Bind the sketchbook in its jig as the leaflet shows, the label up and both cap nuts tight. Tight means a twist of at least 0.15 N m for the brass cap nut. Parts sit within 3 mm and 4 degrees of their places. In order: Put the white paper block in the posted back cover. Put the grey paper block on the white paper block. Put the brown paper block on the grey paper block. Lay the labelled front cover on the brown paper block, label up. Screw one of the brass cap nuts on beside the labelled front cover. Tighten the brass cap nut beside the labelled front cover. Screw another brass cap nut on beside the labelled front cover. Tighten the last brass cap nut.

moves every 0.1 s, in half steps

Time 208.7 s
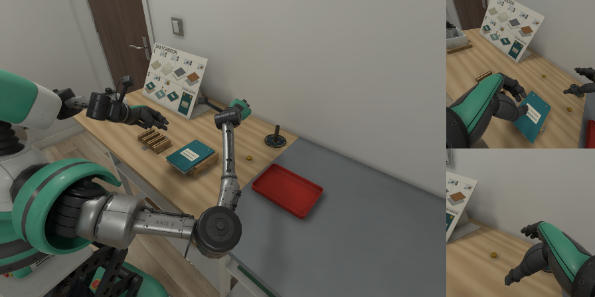C539 R504621448485581557553458574096t515488623i521606624m504606625r487607622l472604602e494616321 L447614420574567503520483404013t515467624i524439625m506440625r490460566l478461560e353603444

hold
hold
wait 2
Ri499500500m500493500r500499500
Ri497500500m500467494r500480501l501492504
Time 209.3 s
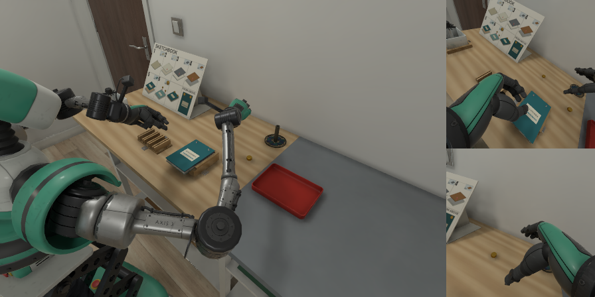C539 R504621448485581557553458574096t515488623i520606624m504600625r487605622l472604602e494616320 L447614420574567503520483404013t515467624i524439625m506440625r490460566l478461560e353603443

Ri495500500m501445473r501448487l503463506
Rm502451457r502439457l507440486
Ri497500500m502475462r502461448l506449460
Rm501493480r502488463l507477456
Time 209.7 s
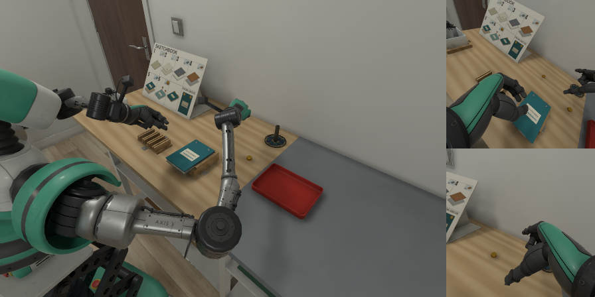C539 R504621448485581557553458574072t515488623i516604624m506545584r489541581l479542588e494616320 L447614420574567503520483404013t515467624i524439625m506440625r490460566l478461560e353603443

Rm500498493r501499489l501497473
Rm500500495r500500498l500500490
R500500502t500502501i500493502m500500496r500500497l500500496
R499502512494500497500t500508501i500488501 L500500500506504501500
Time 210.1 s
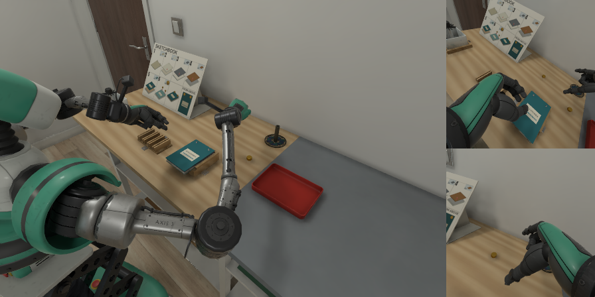C539 R504621448485581556553459574068t515489623i515601625m506544574r490540567l479539560e494616320 L447614420574567503520483403013t515467624i524439625m506440625r490460566l478461560e353603443

R497504524489500495500t500512501i500485501 L502500500512510503500
R493506541479500491500t500513501i500489500 L504502502517516506500
R490512555471500489500i500489500 L504502502521520507500
R487516563467498486500i500488500 L504504502525522507500
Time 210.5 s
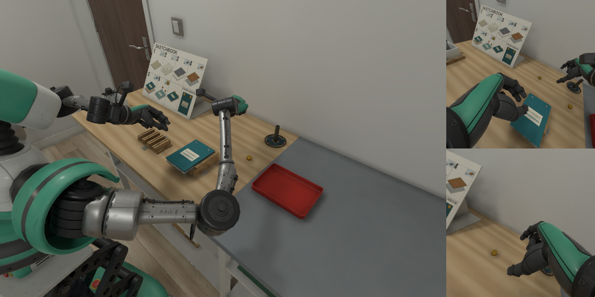C539 R502624457491591541550468581045t515504625i515583626m506543574r490540566l479539560e493618335 L448614421572570504508497400013t515467624i524439625m506440625r490460566l478461560e351601444

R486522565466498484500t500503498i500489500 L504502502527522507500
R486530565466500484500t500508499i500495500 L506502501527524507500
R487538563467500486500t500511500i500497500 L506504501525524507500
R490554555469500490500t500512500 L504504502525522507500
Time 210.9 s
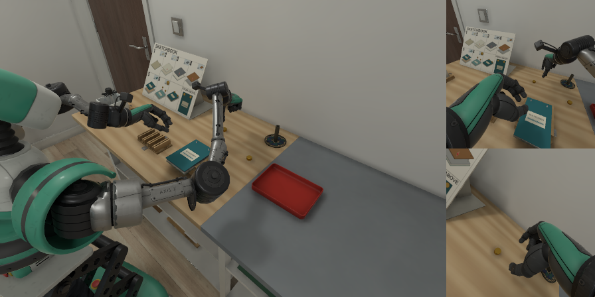C539 R500631470500598518546484587032t515513624i515576626m506543574r490540566l479539560e488616357 L449615421569573506490517402013t515467624i524439625m506440625r490460566l478461560e348599446

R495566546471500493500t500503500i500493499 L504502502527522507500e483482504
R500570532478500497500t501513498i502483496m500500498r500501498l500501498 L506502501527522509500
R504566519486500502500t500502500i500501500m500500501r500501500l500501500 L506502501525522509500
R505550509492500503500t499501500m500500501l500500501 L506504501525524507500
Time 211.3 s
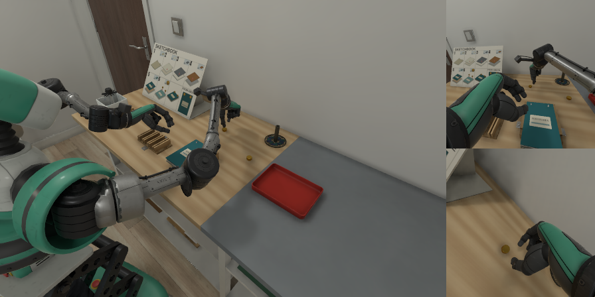C539 R500646476501600502546498589020t516521624i516569625m506543574r490540566l479539559e481616369 L450616422565575509473535410013t515467624i524439625m506440625r490460566l478461560e344595447

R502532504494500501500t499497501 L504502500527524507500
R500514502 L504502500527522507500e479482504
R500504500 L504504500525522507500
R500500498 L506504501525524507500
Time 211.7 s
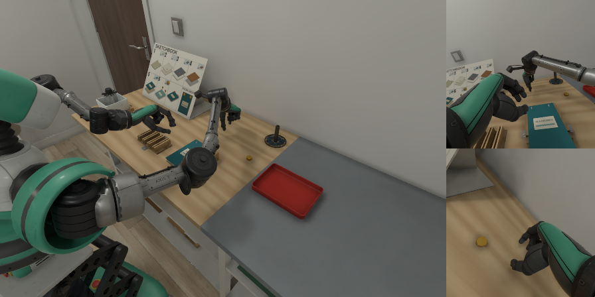C539 R500648476500600500546500589025t515519625i515574625m506543574r490541566l479539560e479616371 L451617422563577513456549425013t515467624i524439625m506440625r490460566l478461560e340592447

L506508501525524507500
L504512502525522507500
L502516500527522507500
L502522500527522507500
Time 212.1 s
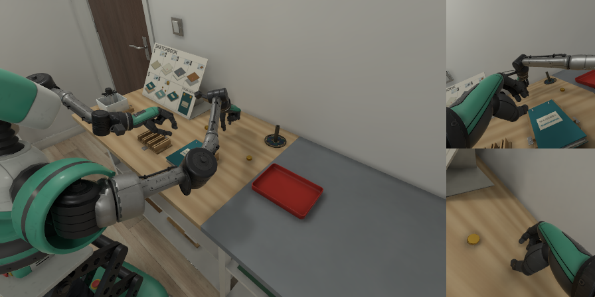C539 R500649476501600500546500589025t515519625i515574625m506543574r490541566l479539560e479616371 L452620423561577518442559445013t515467624i524439625m506440625r490460566l478461560e336592448

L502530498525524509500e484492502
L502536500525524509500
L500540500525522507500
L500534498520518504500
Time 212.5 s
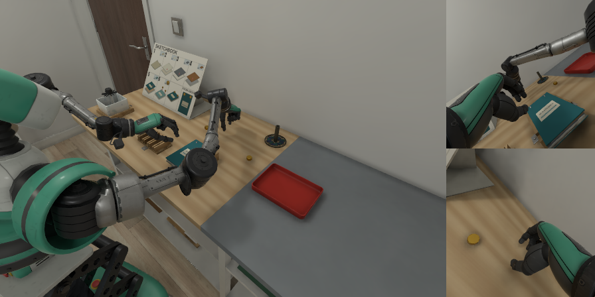C539 R500649476501600500546500589025t515519625i515574625m506543574r490541566l479539560e479617371 L452629423560577522430564467013t515467624i524439625m506440625r490460566l478461560e334592448

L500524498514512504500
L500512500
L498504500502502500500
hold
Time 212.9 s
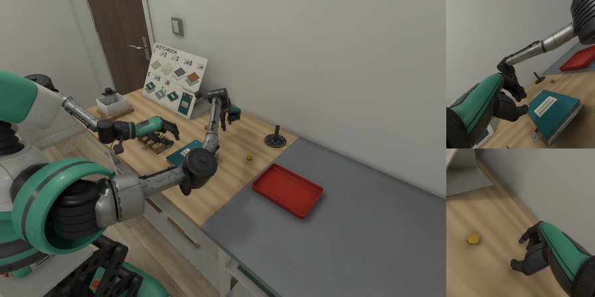C539 R500649476501600500546499589025t515519625i515574625m506543574r490541566l479539560e479617371 L452631423560576523429564473013t515467624i524439625m506440625r490460566l478461560e333593449

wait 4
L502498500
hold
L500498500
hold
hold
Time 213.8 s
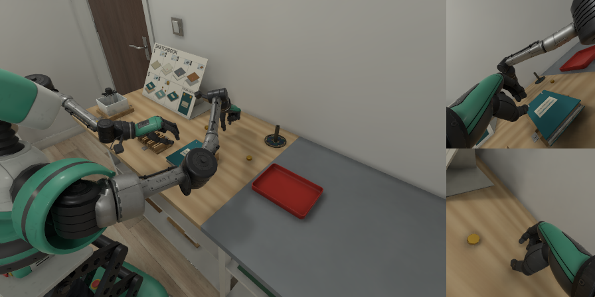C539 R500649476501600500546500589025t515519625i515574625m506543574r490541566l479539560e479617371 L452631423560576523429564473013t515467624i524439625m506440625r490460566l478461560e333593449

R492494501
R481492506
R463490510
R448490512e495496507
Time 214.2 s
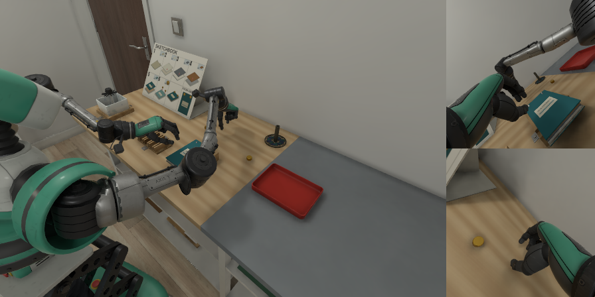C539 R496647477500600500546499589025t515519625i515574625m506543574r490541566l479539560e479616372 L452631423560576523429564473013t515467624i524439625m506440625r490460566l478461560e333593449

R440494515e493496511
R438498515
R440502515
R446504514500500502500
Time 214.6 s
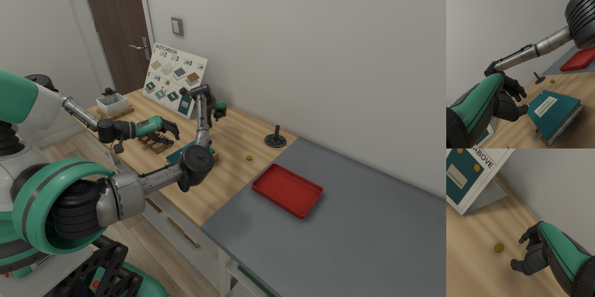C539 R483647480501600500546499589025t515519625i515574625m506543574r490541566l479539560e476617374 L452631423560576523429564473013t515467624i524439625m506440625r490460566l478461560e333593449

R459508509
R475508505
R488506503
hold
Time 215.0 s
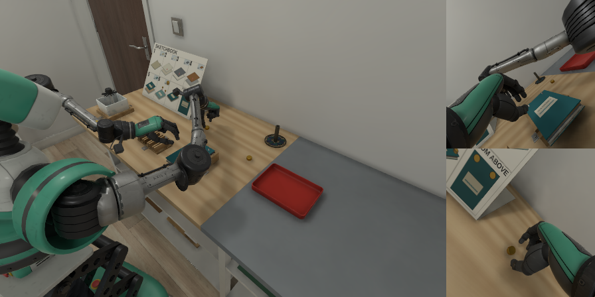C539 R477648482500600500546500589025t515519625i515574625m506543574r490541566l479539560e475618376 L452631423560576523429565473013t515467624i524439625m506440625r490460566l478461560e333593449

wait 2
R500500500
R500504504
R499508506
R497508506
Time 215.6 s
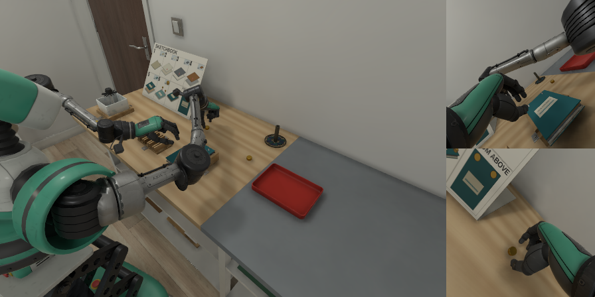C539 R477649482500600500546500589025t515519625i515574625m506543574r490541566l479539560e474618377 L452631423560576523429564473013t515467624i524439625m506440625r490460566l478461560e333593449

R497508506
R500510502
R500512500
R500510500
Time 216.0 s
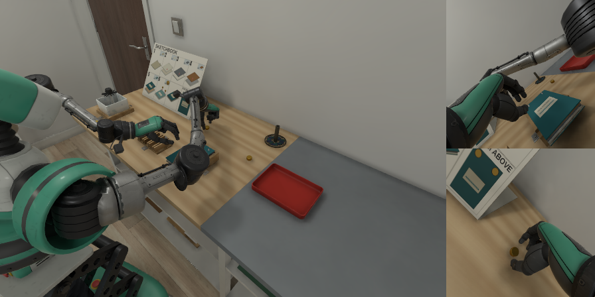C539 R477652483500600500546500589025t515519625i515574625m506543574r490541566l479539560e473619377 L452631423560576523429564473013t515467624i524439625m506440625r490460566l478461560e333593449

R500510500
R500510500
R498510500
R498510500
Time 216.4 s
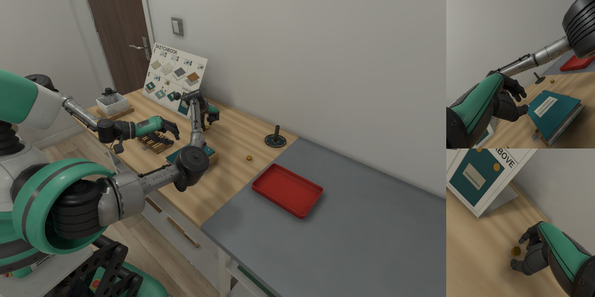C539 R477654483500600500546500589025t515519625i515574625m506543574r490541566l479539560e473620377 L452631423560576523429564473013t515467624i524439625m506440625r490460566l478461560e333593449

R500512500
R500512498
R500500500
R500498500
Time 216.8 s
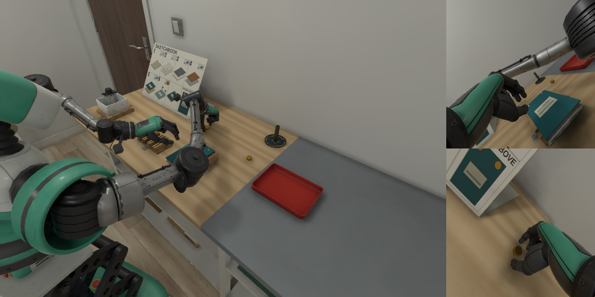C539 R477655483500600500546500589025t515519625i515575625m506543574r490541566l479539560e473620377 L452631423560576523429565473013t515467624i524439625m506440625r490460566l478461560e333593449

hold
hold
hold
hold
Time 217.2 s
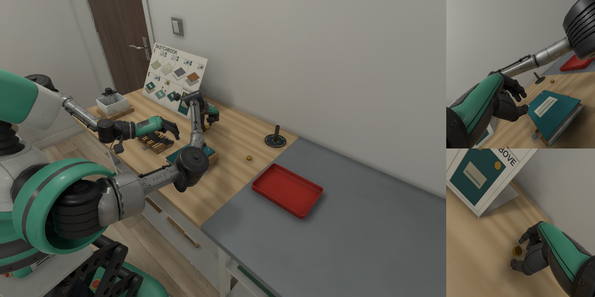C539 R477655483500600500546500589025t515519625i515574625m506543574r490541566l479539560e473620377 L452631423560576523429565473013t515467624i524439625m506440625r490460566l478461560e333593449

R500500498t500505500i500497500
R498500498500500498500t500506500i500495500
R498498498t500506500
Rt500505500i500495500
